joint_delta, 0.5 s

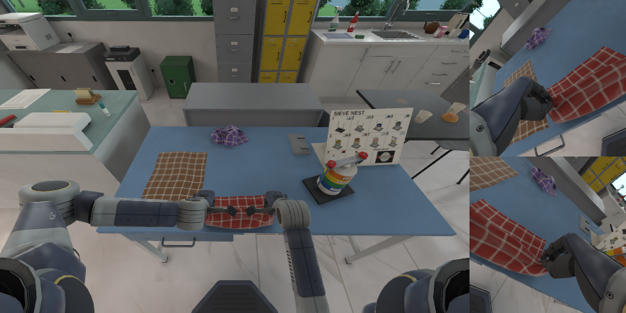R joints 43 -14 -52 116 -14 -74 6, 394 -130 909, -5 1 -100, 100 -2 -5, 0, tips 17 47 122, 24 57 126, 5 51 124, -13 49 121, -28 51 109. L joints 40 66 -120 114 19 -74 95, 396 93 910, -4 0 -100, -100 1 4, 0, tips 16 -51 120, 21 -62 127, 4 -51 123, -13 -50 122, -28 -52 109. Torso joints 680. Base. Head 0 48. Camera 111 1 1540, 67 0 -75, 0 -100 0

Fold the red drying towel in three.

R481710426379612420643500t503528483i495477490m500492496r500501500l500500500 L471521548385634579408500t503476485i499528488m501506497r500500500l500499500 B500500500
